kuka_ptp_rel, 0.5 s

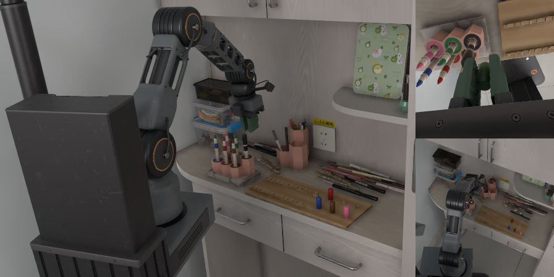R joints 10 31 99 -3 42 15, 552 -91 190, 13 -6 -99, -39 -92 0, 15. Torso joints 504. Base. Camera -865 -592 776, 84 39 -38, 37 -92 -11

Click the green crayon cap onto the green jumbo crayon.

PTP_REL {A1 -6.65, A2 3.75, A3 -4.04, A4 -1.25, A5 0.58, A6 7.50}
GRIP(0.0)
